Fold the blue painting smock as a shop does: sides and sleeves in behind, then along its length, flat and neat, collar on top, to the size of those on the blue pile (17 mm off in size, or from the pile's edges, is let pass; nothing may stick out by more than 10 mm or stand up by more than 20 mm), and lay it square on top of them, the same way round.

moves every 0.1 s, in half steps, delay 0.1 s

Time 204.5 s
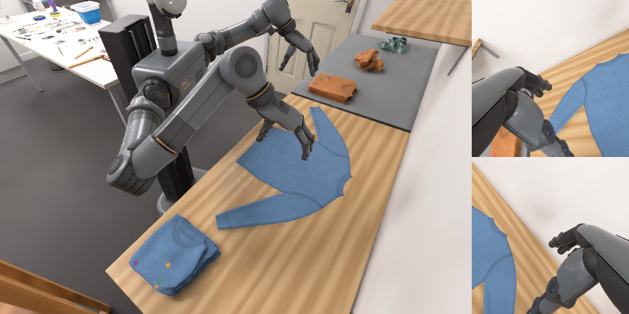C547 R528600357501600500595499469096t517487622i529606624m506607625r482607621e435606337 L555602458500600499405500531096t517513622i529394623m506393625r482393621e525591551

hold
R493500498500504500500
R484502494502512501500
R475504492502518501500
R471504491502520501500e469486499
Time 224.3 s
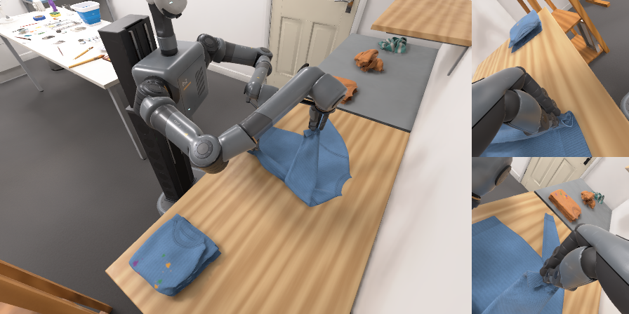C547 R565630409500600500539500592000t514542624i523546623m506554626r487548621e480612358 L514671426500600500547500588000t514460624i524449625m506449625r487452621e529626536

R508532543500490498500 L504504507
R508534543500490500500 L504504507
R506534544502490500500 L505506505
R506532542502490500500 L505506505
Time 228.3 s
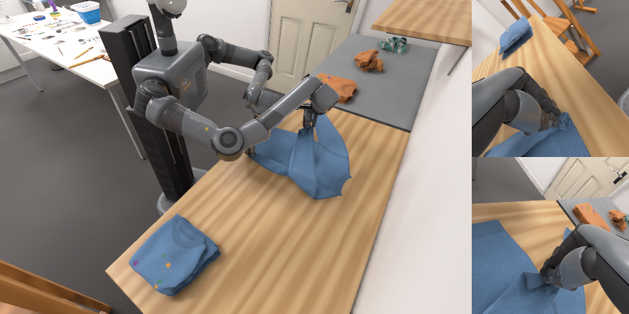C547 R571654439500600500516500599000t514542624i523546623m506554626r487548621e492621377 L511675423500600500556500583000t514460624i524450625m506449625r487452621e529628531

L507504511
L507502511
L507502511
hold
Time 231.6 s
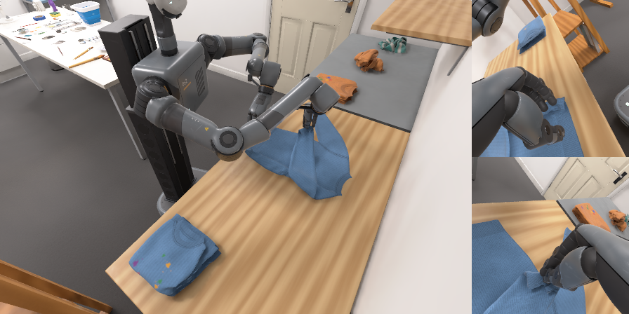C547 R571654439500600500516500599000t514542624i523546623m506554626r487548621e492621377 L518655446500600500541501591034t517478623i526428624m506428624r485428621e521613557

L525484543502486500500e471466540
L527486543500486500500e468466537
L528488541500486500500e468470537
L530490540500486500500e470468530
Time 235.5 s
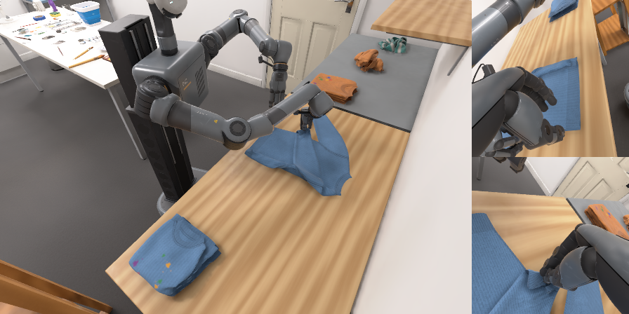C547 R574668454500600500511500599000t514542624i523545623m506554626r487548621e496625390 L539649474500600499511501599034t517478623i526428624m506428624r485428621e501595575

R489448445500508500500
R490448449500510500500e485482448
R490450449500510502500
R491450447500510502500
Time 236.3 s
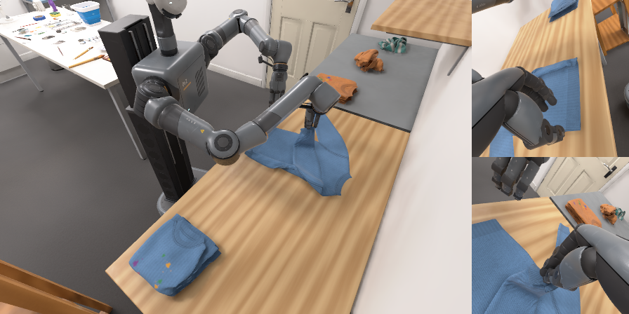C547 R570647432501600500524500597000t514542624i523545623m506554626r487548621e489620372 L539649473500600500511500599034t517478623i526428624m506428624r485428621e501595575

R489452445500512502500
R487454446500512500500
R485454446498512500500
R487454446498512500500
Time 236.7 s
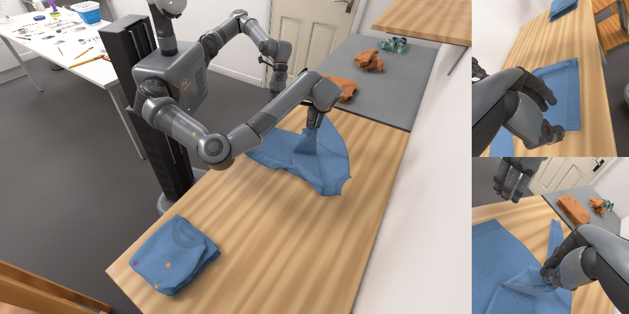C547 R567635418500600500535500594000t514542624i523545623m506554626r487548621e483615362 L539649473500600500511500599034t517478623i526428624m506428624r485428621e501595575

R485454446500512500500e476474469
R483452446500514500500
R481448445500514502500
R477446446500514502500
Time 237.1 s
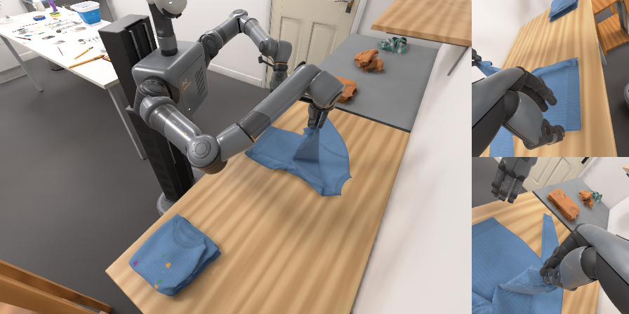C547 R563625406500600500544500590000t514542624i523545623m506554626r487548621e477610356 L539649473500600500511500599034t517478623i526428624m506428624r485428621e501595575

R475446446500516500500
R473450447500516500500
R471458447500514500500
R471472447500514500500
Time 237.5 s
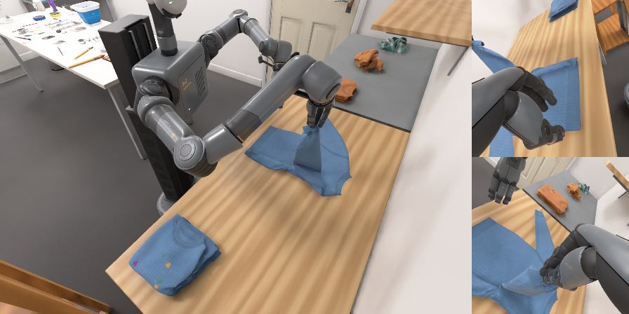C547 R557614394501600500554499584000t514542624i523545623m506554626r487548621e470606350 L539649473500600500511500599034t517478623i526428624m506428624r485428621e501595575

R469486450499516502500
R465502455499516502500
R459518456500516500500
R453530458500516500500
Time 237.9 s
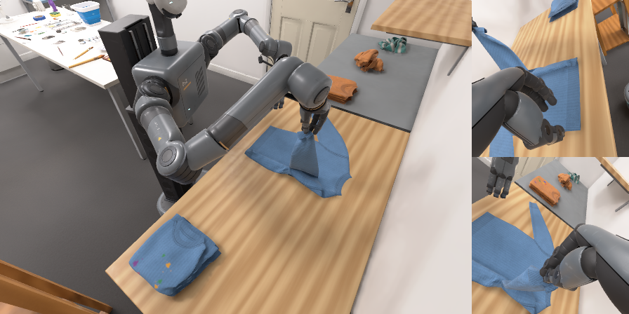C547 R550613385500600500563500578000t514542624i523545623m506554626r487548621e463606345 L539649473500600500511500599034t517478623i526428624m506428624r485428621e501595575

R447540461500518500500e421504472
R446546464500518500500e411498474
R444548464500516500500
R446546466500516502500
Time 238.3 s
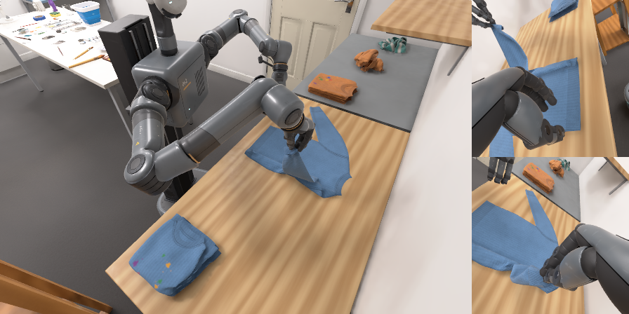C547 R539622376501600500573500568000t514542624i523545623m506554626r487548621e445607339 L539649473500600500511500599034t517478623i526428624m506428624r485428621e501595575

R451544467500514502500
R451544467500514500500
R451544469500514500500
R451546469500514502500
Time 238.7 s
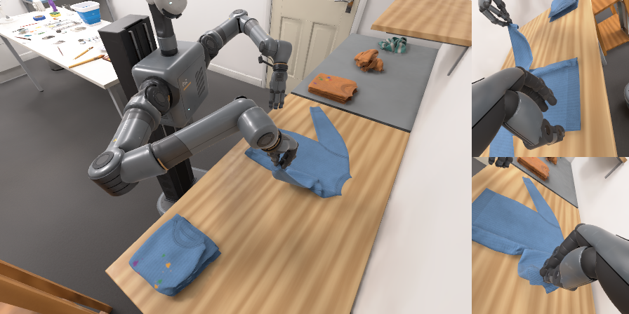C547 R528633368500600500580500560000t514542624i523545623m506554626r487548621e426604337 L539649473500600500511500599034t517478623i526428624m506428624r485428621e501595575

R454546470500514502500e428432517
R457544473500512500500e444390532
R462540478500510500500e473356550
R462542480500510502500
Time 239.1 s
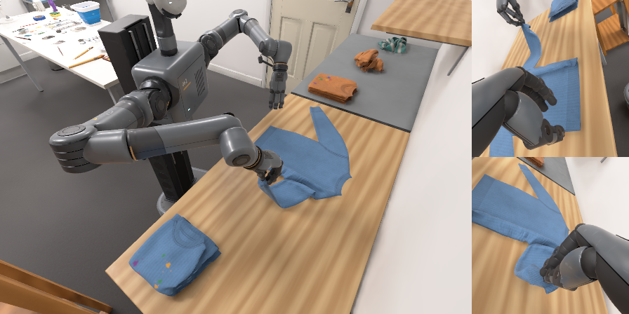C547 R517644362500600501586500551000t514542624i523545623m506554626r487548621e410579344 L539649473500600500511500599034t517478623i526428624m506428624r485428621e502595575

R461544474500514500500
R458548471500514500500
R454550470500512500500
R454550470500512500500
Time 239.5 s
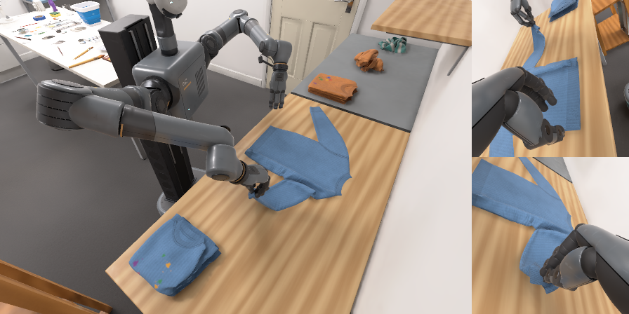C547 R509653356500600501590500543000t514542624i523545623m506554626r487548621e410567351 L539649473500600500511500599034t517478623i526428624m506428624r485428621e501595575

R455550474498512500500
R457550475498512500500
R457552475500512502500
R457554475500512502500
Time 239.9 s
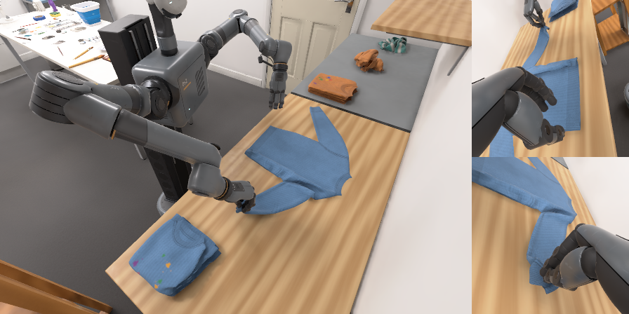C547 R499664350500600500594500534000t514543623i523545623m506554626r487548621e408564354 L539649473500600500511500599034t517478623i526428624m506428624r485428621e501595575

R457554475500512500500
R465542482500508500500
R484520492
hold
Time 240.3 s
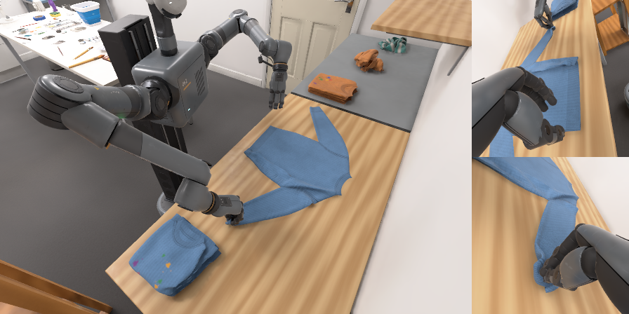C547 R491674345500600501596500528000t514543623i523545623m506554626r487548621e407565353 L539648473500600500511500599034t517478623i526428624m506428624r485428621e501595575

R500500500
hold
hold
R500500490500498500500
R499502480500496500500
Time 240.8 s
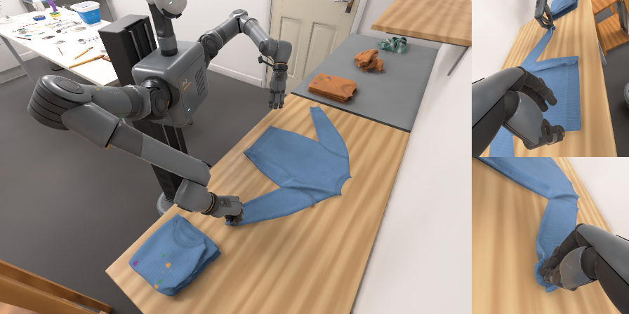C547 R491675345500600500596500528000t514543623i523545623m506554626r487548621e407566352 L539649473500600500511500599034t517478623i526428624m506428624r485428621e501595575

R498504474500494500500
R495504472500494500500
R496502474500494500500
R497502478500494500500
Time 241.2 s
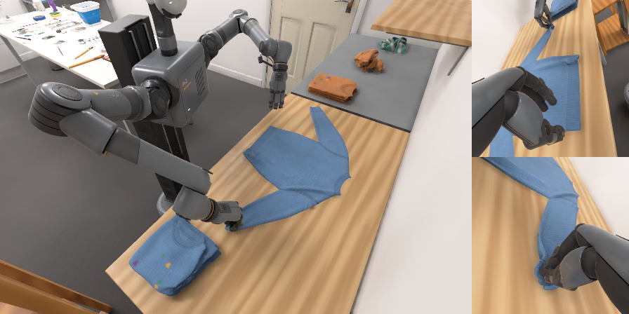C547 R491675339500600500595500532000t514543623i523545623m506554626r487548621e406570350 L539649473500600500511500599034t517478623i526428624m506428624r485428621e501595575

R499502488500496500500
hold
hold
hold
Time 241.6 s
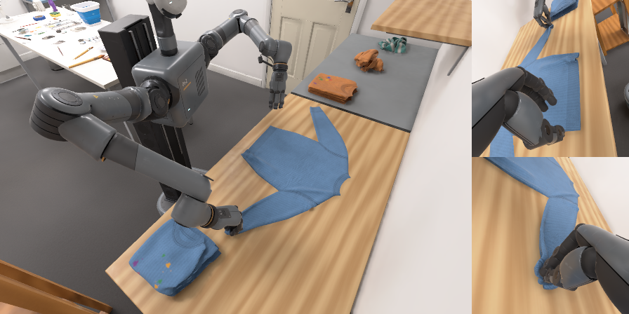C547 R491676337500600500594500534000t513543623i523545623m506554626r487548621e406571349 L539649473500600500511500599034t517478623i526428624m506428624r485428621e501595575

R509490504500498500500
R519478510500494500500
R524472515500494500500
R527472516500494500500
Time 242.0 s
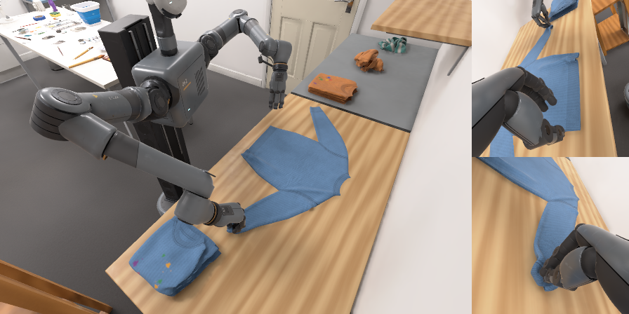C547 R493672338500600500593500537000t513543623i523545623m506554626r487548621e406571349 L539649473500600500511500599034t517478623i526428624m506428624r485428621e501595575

R529470518500492500500
R531468517500492500500
R533466517500492500500
R535466518500490500500
